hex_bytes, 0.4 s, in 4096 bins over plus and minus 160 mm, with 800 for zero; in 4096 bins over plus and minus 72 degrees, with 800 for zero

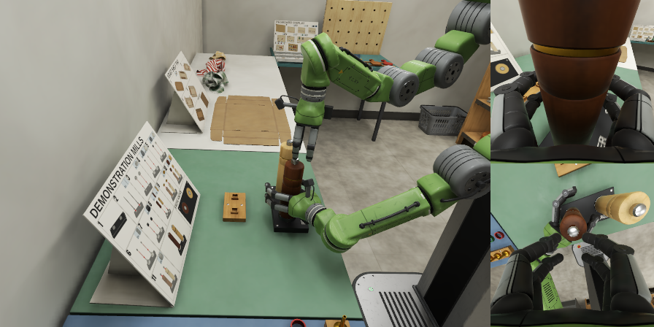R 176 426 765, 0 100 0, 28 0 96, 30, tips 18 -23 147, 18 23 146, -18 23 146, -18 -23 146. L 137 580 811, -48 10 87, 88 0 48, 76, tips 18 46 146, 18 -46 146, -18 -46 146, -18 46 146. Base. Camera 1480, 2 52 85, 100 -5 0

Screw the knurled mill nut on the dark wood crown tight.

7FF811802800800800C2E8008008008008008008008008008008008007F080281A800800800645800800800800800800800800800800800800800800800
